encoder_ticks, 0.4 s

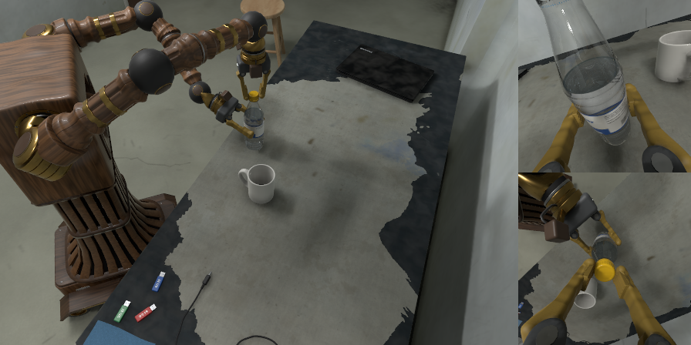R joints 125 5 41 52 -36 -83 127, 588 -120 219, 0 0 -100, 99 -15 0, 30. L joints 99 8 55 89 -14 29 127, 588 -121 85, 65 -70 -31, -73 -68 0, 58. Torso joints 212. Camera 306 -944 914, 22 59 -77, 94 -34 0
3471,2101,2517,2643,1641,1106,3492,30,3174,2141,2674,3057,1885,2382,3495,58,212

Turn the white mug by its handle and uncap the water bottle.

3474,2102,2517,2647,1640,1111,3494,0,3177,2140,2673,3058,1890,2382,3494,50,212
